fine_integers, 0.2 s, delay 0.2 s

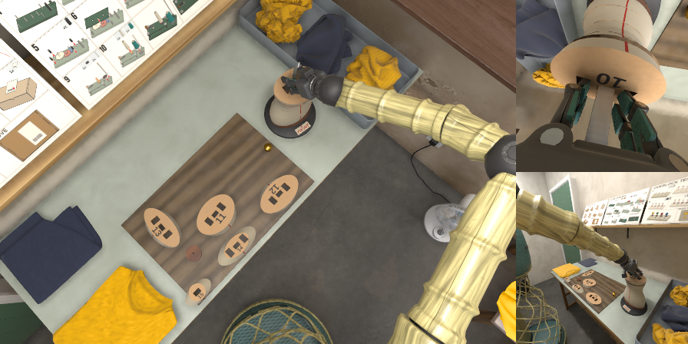R 895 -458 270, 66 12 -74, -18 98 0, 47. Base. Camera 375 -90 1452, 24 -11 -97, -43 -90 -1
89484,-45790,27000,-2220,23974,856,4679,0,0,0

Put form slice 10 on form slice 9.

89474,-45727,26245,-2216,23972,831,3721,1,1,-3
